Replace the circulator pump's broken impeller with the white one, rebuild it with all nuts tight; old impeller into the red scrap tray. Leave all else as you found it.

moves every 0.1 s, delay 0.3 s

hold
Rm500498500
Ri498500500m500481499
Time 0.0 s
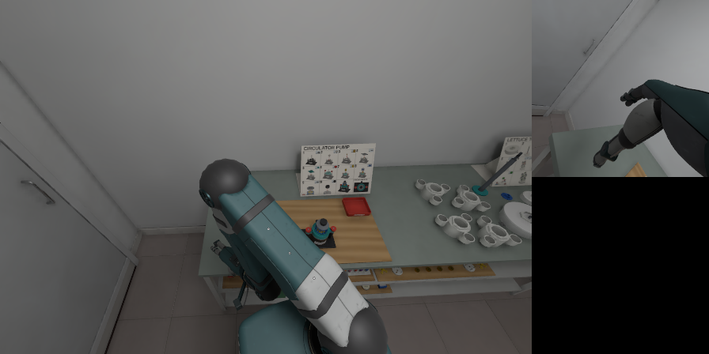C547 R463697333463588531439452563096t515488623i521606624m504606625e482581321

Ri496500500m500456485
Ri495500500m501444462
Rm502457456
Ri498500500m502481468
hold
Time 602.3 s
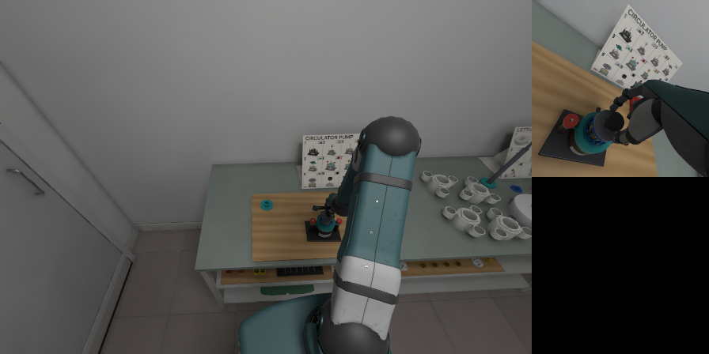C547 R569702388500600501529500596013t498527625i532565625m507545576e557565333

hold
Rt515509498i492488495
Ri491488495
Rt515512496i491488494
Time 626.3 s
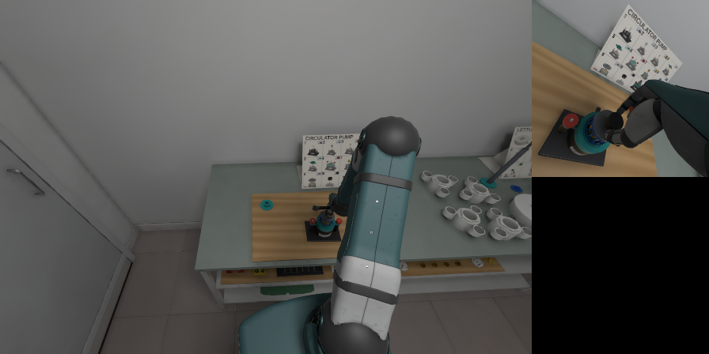C547 R569702388500600501529500596022t515522624i515572625m507544575e557565333

R500488500t500488500i500512500
R500477500
R500466499t500493500m499500499
R502460498
R507458495500502500500
R514460491500504500500
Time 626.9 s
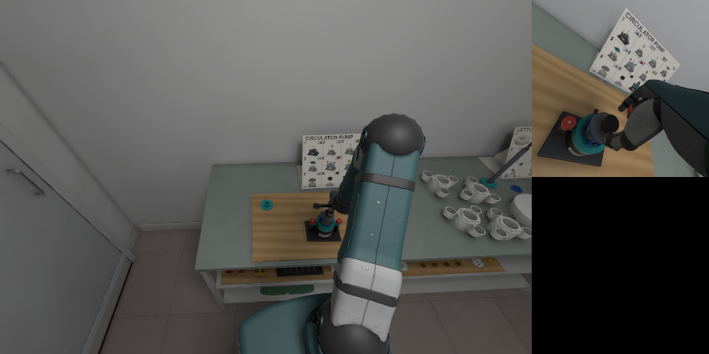C547 R569697388500600501529500596036t515512624i515582625m507544575e556561330

R523468483499506500500
R530477478499508500500
R535486474500510500500
R535493474500510500500
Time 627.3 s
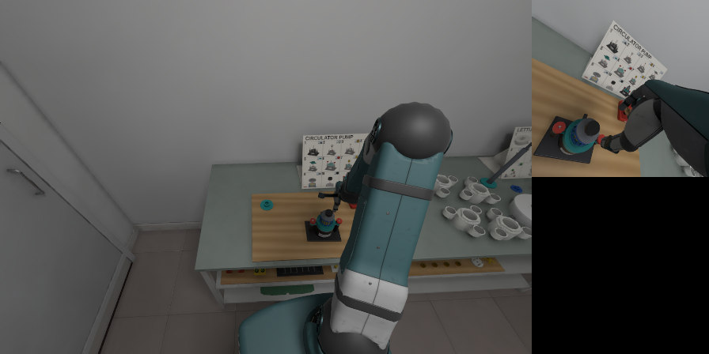C547 R572680386500600501532499595039t515510624i515584625m506544574e554550317

R529497479499508500500
R521498485499506500500
R512499492
hold
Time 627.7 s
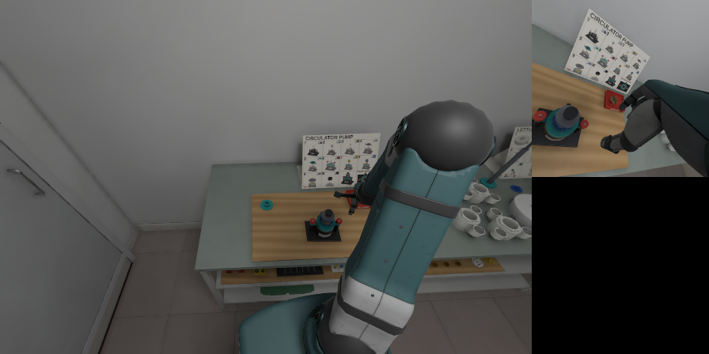C547 R585673376500600501544499590039t515510624i515584625m506544574e557544308

hold
hold
hold
hold
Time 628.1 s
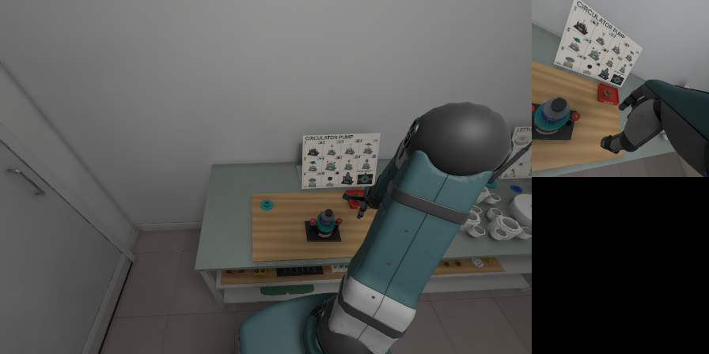C547 R590672372500600500549500587039t515510624i515584625m506544574e558544306

hold
hold
hold
hold
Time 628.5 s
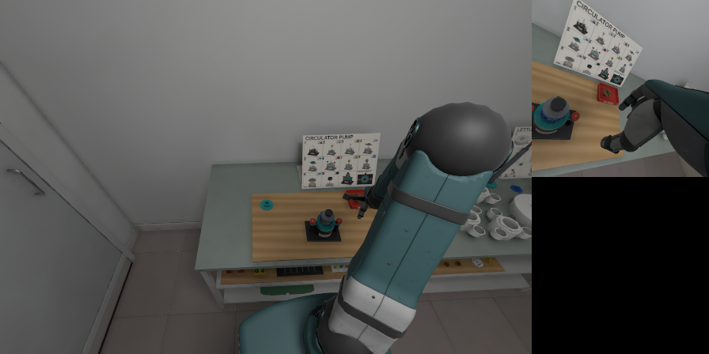C547 R591672372500600500549500587039t515510624i515584625m506544574e558544306

hold
hold
hold
hold
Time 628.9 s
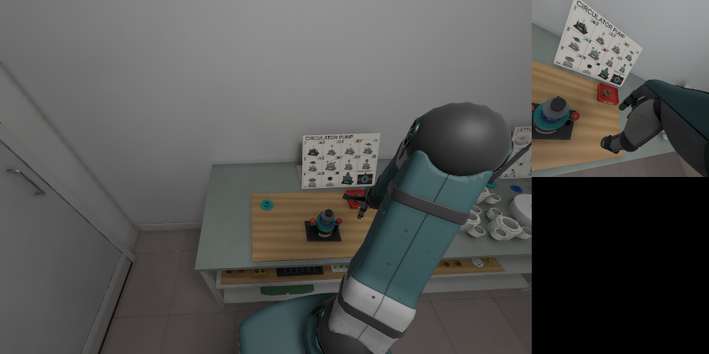C547 R591672372500600500549500587039t515510624i515584625m506544574e558544306

done
